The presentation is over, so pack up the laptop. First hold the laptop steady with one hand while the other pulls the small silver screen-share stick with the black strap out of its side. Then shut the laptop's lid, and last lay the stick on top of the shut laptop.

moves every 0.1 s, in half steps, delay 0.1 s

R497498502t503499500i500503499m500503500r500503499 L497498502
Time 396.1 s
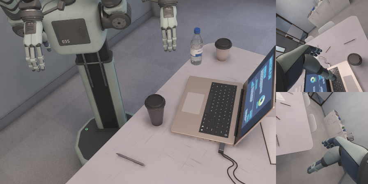C544 R415626427499600500498500400081t513490603i518589604m503590605r489590602e367581499 L512643459499600499502501600081t513510603i518411604m503411605r489410602e459577509

Rt516489495i501507497m500509499r499507497
Rt516484492i501507497
Rt516486491
Rt516492492r500502500
Rt515496494
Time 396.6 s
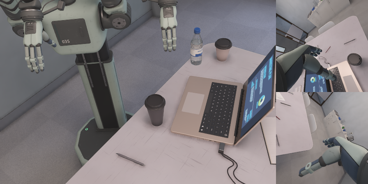C544 R415626427499600500498500400081t531475596i519596601m503598604r489597599e367581499 L512643459499600500502500600081t513510603i518411604m503411605r489410602e459577509

Rt513499496
Rt513499494
Rt514497491
Rt514497490
Rt514501491
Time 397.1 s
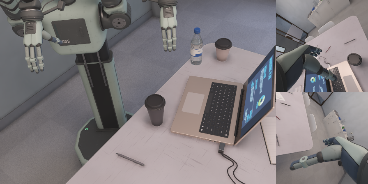C544 R415626427499600500498500400081t555475587i519596601m503598604r489598600e367581499 L512643459499600500502500600081t513510603i518411604m503411605r489410602e459577509

Rt514502491
Rt512503492
Rt510502492
Rt511502489
Rt511503488
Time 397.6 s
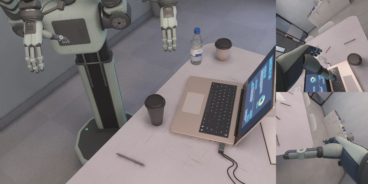C544 R415626427499600500498500400081t574479575i519596601m503598604r489598600e367581499 L512643459499600500502500600081t513510603i518411604m503411605r489410602e459577509

R495498507t511504488
Rt510505488
Rt508504489
Rt508505487
Rt508505486
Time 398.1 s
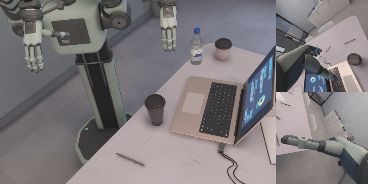C544 R414626427499600500498500400081t591487557i519596601m503598604r489598600e366581499 L512643459499600500502500600081t513510603i518411604m503411605r489410602e459577509

Rt507506485 Lt501495501i500501500m500506500r499492497
Rt505505485 Lt503485502i500505502m500516501r498485493
Rt504504483 Lt503484502i500507502m500516501r497485493
Rt503505485 Lt502486500i500507502m500514500r498486492
Rt502504490 Lr498487490
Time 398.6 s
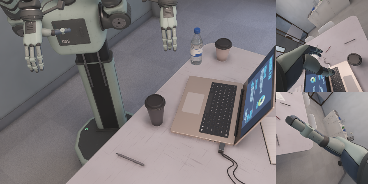C544 R414626427499600500498500400081t601498534i519596601m503598604r489598600e366581499 L512643459499600500502500600062t515496605i518417606m503426606r487395595e459577509

Lm500504499r499487489
Lr499490491
hold
hold
Lr500499499
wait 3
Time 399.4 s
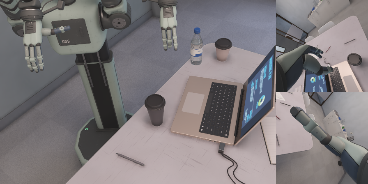C544 R414626427499600500498500400081t602501527i519596601m503598604r489598600e366581499 L512643459499600500502500600052t516490605i518420607m503431605r485378582e459577509

hold
hold
L498498504
L497496505
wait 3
R507504502503500495500 L502502496500496500500
R521510504507500489500 L508506491499492498500e499508473
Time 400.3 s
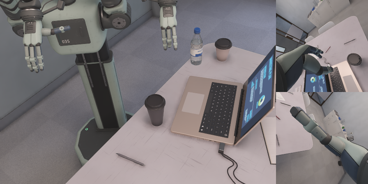C544 R415626427500600500498500400081t602501527i519596601m503598604r489598600e366581499 L512643459499600500502500600052t516490605i518420607m503431605r485378582e459577509

R535518505511500481500 L514510482499488498500e499514457
R547522504516498475500 L520514474500484497500
R552526505518498471500 L525518467500480497500
R555528508519498469500 L528520465500478497500
R556528509519500469500 L531522465500476497500
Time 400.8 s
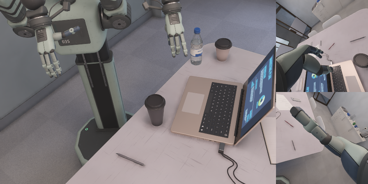C544 R428632428521597514501514401081t602501527i519596601m503598604r489597600e365585492 L518647451501600500487500599052t516490605i518420607m503431605r485378582e459579501

R559528510518500471500 L531522462499476498500
R557528508518498471500 L533522461499476498500
R557528508519498469500 L533520461499474496500
R557528508518500468500 L530520461499474496500
R556530507518500468500 L529522462500476497500
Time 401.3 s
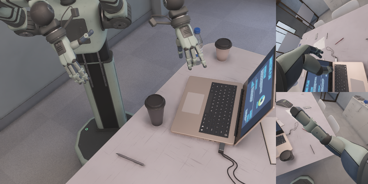C544 R445640430547583531508531405081t602501527i519596601m503598604r489597600e363594480 L528654440503600500464501593052t516490605i518420607m503431605r485378582e461584490

R557530508519498469500 L531522462500476497500
R559530510519498469500 L533522461499474496500
R560532508519500469500 L534522463498474497500
R559532510519500469500 L531520462498476497500
R559532510519498469500 L531520462500476497500
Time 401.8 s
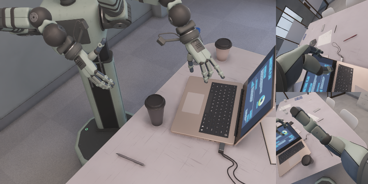C544 R463648432568559544519544412081t602501527i519596601m503598604r489597600e363607469 L537660429505600501443502582052t516490605i518420607m503431605r485378582e463591481

R557532508518498471500 L531520462500476497500
R559532510518500471500 L531522462499476496500
R560532511519500469500 L531522462499474496500
R560532508518500468500 L531520462500474497500
R560532508518498468500 L531520462500476497500
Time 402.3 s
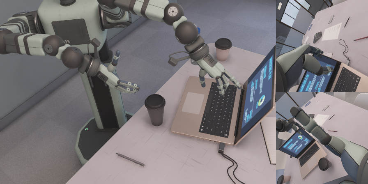C544 R481656434580528553534551421081t602501527i519596601m503598604r489597600e368626460 L547667418507600503425503566052t516490605i518420607m503431605r485378582e467599472

R560530511519498469500 L531520462499476496500
R560532511519500469500 L530520464498476497500
R557530511518500471500 L525518470499480498500
R551528510516500475500 L520514477500484497500
R537520509511500481500 L513508484499488498500
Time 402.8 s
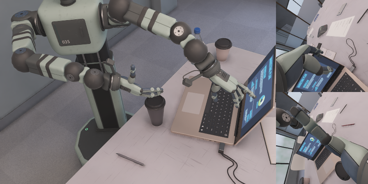C544 R498664436583495556550552431081t602501527i519596601m503598604r489597600e379647459 L555673408508600505413505548052t516490605i518420607m503431605r485378582e476609466

R523512507507500487500 L508504491499492498500
R508504507 L500500497
hold
L497496502
R497498502
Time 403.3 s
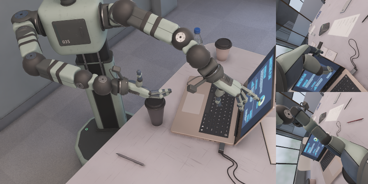C544 R503666437582486555554551433081t602501527i519596601m503598604r489597600e386654462 L557674405509599505410505544052t516490605i518420607m503431605r485378582e479613464

hold
R500504503e507512505 L498504504
R497514502e505524503 L497514502e505522496
R497524502e504530502 L497524502e506532498
R497532502e504536502 L497532502e504542499
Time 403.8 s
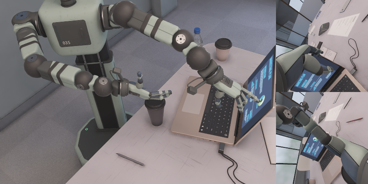C544 R503669437582486555554551433081t602501527i519596601m503598604r489597600e386657462 L557677405509599505410505544052t516490605i518420607m503431605r485378582e479615464

R497542502e504544502 L498542504e506548498
R497550502e505548503 L497550502e505552496
R497550502e505548503 L497550502e505552496
R498544504e505544503 L497542502e505550496
R498538504e504542502 L497538502e506546498
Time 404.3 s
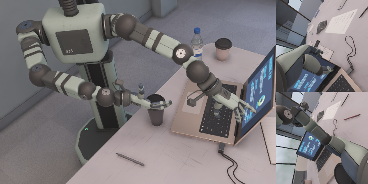C544 R503682437582486555554551433081t602501527i519596601m503598604r489597600e386669462 L557690405508599506410505544052t516490605i518420607m503431605r485378582e479626464

R497538505e504542502 L497538502e506546498
R495540504e504542502 L498538504e506546498
R497538502e504540502 L498536504e506544498
R497538502e507540502 L497538502e506544498
R497536502e507538502 L497536502e506544498
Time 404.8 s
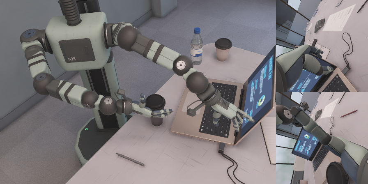C544 R503693437582486555554551433081t602501527i519596601m503598604r489597600e386680462 L557701405509599505410505544052t516490605i518420607m503431605r485378582e479638464

R497534502e506538501 L497532502e506544498
R498534504e504538502 L497534502e504544499
R498536504e504540502 L497536502e506544498
R497536502e505540503 L500536503e506544498
R497534502e505538503 L500534503e506542498
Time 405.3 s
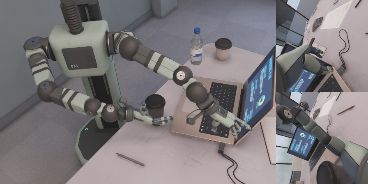C544 R503704437582486555554551433081t602501527i519596601m503598604r489597600e386691462 L557712405509599505410505544052t516490605i518420607m503431605r485378582e479649464

R497532502e504534502 L498532504e504540499
R497534502e504536502 L497534502e504542499
R497536502e504538502 L497536502e504544499
R498534501e506538501 L497534502e506544501
R498526501e504536502 L497526502e507542502
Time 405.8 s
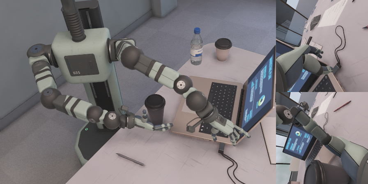C544 R503714437582486555554551433081t602501527i519596601m503598604r489597600e386701462 L557722405509599505410505544052t516490605i518420607m503431605r485378582e479659464

R498516504 L500516503e506530501
R498506504
L497498502
hold
R497500502
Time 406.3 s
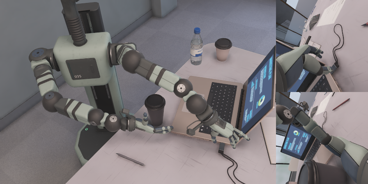C544 R503717437582486555554551433081t602501527i519596601m503598604r489597600e386706462 L557725405509599505410505544052t516490605i518420607m503431605r485378582e479664464

hold
L498500504
R504504512 L498510507
R510512523500498500500 L497522510
R514516527 L497532512500498500500
R513516526500498500500 L497536515
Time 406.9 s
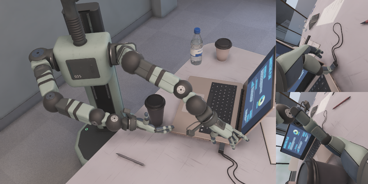C544 R504719439582486556554551433081t602501527i519596601m503598604r489597600e387707462 L557728406509599505410505544052t516490605i518420607m503431605r485378582e478665464

R508514519 L497530512
R503514510 L497524510
R501514507 L498522507
R499512506 L499520506
R499512506 L501518507
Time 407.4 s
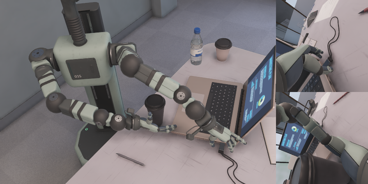C544 R507723443581486556555551434081t602501527i519596601m503598604r489597600e389710464 L557737409508599506410505543052t516490605i518420607m503431605r485378582e477668462

R499512506 L501516507
R498508504 L498510504
R498506504r496502498
Rr493503497 L498502501
Rr491504496 Lt500503500
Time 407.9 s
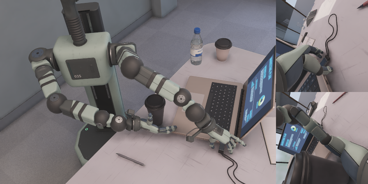C544 R507725443581486556555550433081t602501527i519596601m503598604r491595600e389711464 L557740410509599505410505543052t516490605i518420607m503431605r485378582e477669461

Rr490507496 Lt496493500i500495498m500505500
Rr489508496 Lt493492500i500504501m499508502
Rr490505498 Lt490491499i501516502m500514496
Rr491503499 Lt490494498i502516501m500514495
Rr492501500 Lt494484498i501516500m501514494
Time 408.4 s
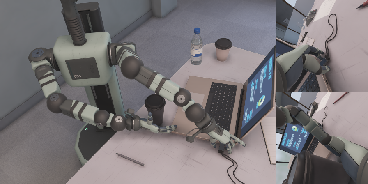C544 R507724444581486556555549433081t602501527i519596601m503598604r488596599e389711464 L557740410508599506410505543035t508483604i518428608m503443604r485378582e477669461

Rr493501501 Lt500481499i500510500m501510498
R498510504504498502500 Lt507486500i499506499m500510497
Rr494505499 Lt511490500i499515498m500513493
Rr495506497 Lt514492500
Rr495506496 Lt515492499i500510498m501514492
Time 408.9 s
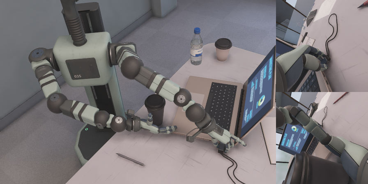C544 R507725443581486557555549433081t602501527i519596601m503598604r488596601e389711464 L558740410509599506410506543016t506474605i518444607m503447603r485378582e477669461

Rr496505496 Lt515491499i500508498
Rr495505496 Li499509498
Rr495505495 Lt511490498
Lt509490498
Rr494509495 L496500501t507490497
R497510502r493510496 Lt506489497
R497512502r493508497 L496498498496496501500t504489497m501512493
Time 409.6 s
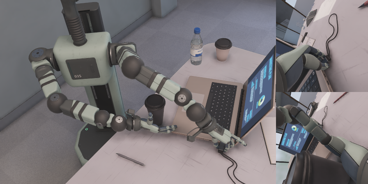C544 R507725444581486557556550434081t602501527i519596601m503598604r489594599e389711464 L558740410508599506410505544015t511475606i518447607m503448602r485378582e478669461

R497514500r493506498 L495498497494492502500t503489498i500507498
Rr492505499 L493498495491490502500t503489498m501511494
Rr492505498 L491496492490488503500i500506498
Rr491507497 L491498489490488503500
Rr490509495 L491498489488490502500
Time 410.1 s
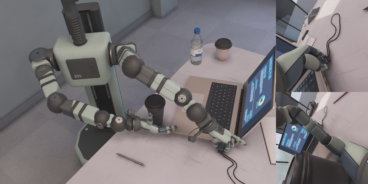C544 R507725443581486557555550433081t602501527i519596601m503598604r489595601e389711464 L558740409506600501407505537015t507476606i519448607m503449602r487378582e478669462

Rr489512493 L490496487488490502500
Rr490510494 L489498486488488504500t510489498i499507498r494501501
Rr490509494 L490498485488486504500t515489499i499509497r488502502
Rr491507494 L489498486487486503500t518489498i499510496r488503503
Rr491507495 L490498487487488503500t517488498r489504504
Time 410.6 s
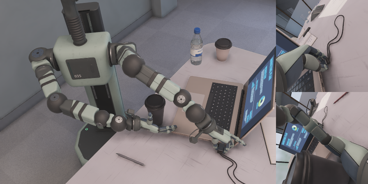C544 R507725444581486557556549433081t602501527i519596601m503598604r489597600e389711464 L557740407504600494404506527015t507477606i518451606m503449602r490377580e479669462

Rr491509494 L490498490488488504500r488503502
Rr491511494 L488498484
Rr491512494 L485500481
Rr492511494 L488500482t501485497r503500500
Rr492510495 L492498483t485484496m500502499r508499500
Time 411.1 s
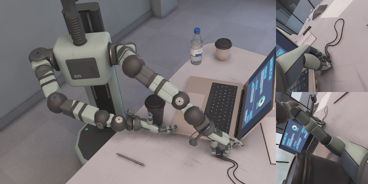C544 R507725444581485557556549433081t602501527i519596601m503598604r489597600e389711464 L555740403503599488402505521013t522479607i518452605m504456598r478379582e479669462

L497498492t483485496m500502498
Rr491508496 Lt488484496m500505497r502500500
Rr490505497 Lt496484496m501508496
Rr490502498 Lt500484497i500506498r499500500
Rr490501498
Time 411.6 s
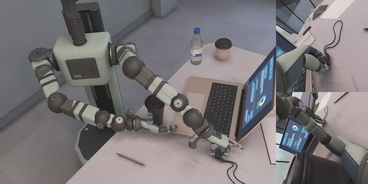C544 R507725444581485557556549433081t602501527i519596601m503598604r489600599e390711464 L554740401503599487402505520015t509480607i518453605m503452600r486379582e479670461

Rr490502497
Rr490503497 L499498498
Rr490505496
Rr490508495
Rr490511494
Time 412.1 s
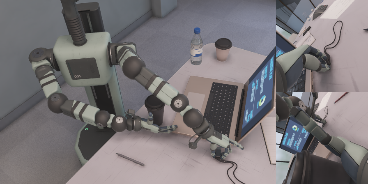C544 R508725444581485557556549433081t602501527i519596601m503598604r488594600e390712464 L554740401503599487402505520015t510481607i519454605m504453599r485378582e479670461

Rr491511495
Rr492509496
Rr492508496 L498500501500498500500
R493516498r492508496 Lt500491499i500503499m500504498
R493518498r493508496 Lt500499500i500501500m500501500
R493520498 Lt500501500i500499500m500499500
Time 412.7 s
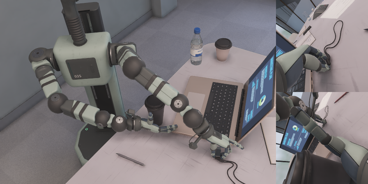C544 R508725444580485557557549434081t602501527i519596601m503598604r489598600e390712464 L554740401503599487402505519016t510482607i519454605m504453599r485378582e479670461

Rr491507496
Rr489506495 Lt500500499i500499500m500499500
Lt500501500i500498500m500499500
Rr490505495 L499490498t501501499i500493500m500491503r502511510
Rr489508495 L499474498t501502498i499489500m499485504r503516514
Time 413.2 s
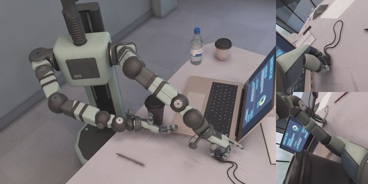C544 R508725444580485558557548434081t602501527i519596601m503598604r491595600e390712464 L554740401503599487402505519020t510484607i519452605m504451600r485379582e479670461

Rr489511494 L498454501499502498500t502503498i499487500m499483504r503521515
R493516498 L500434503499502496500t501505499i499487501m499484503
L505418506499504493500t501507500i500488501m500486502r502513506
Rr489510495 L513410510500506490500t501508500i500489501m500489501r501510503
L518408516499508486500i500493500m500494500r501507502e488472514
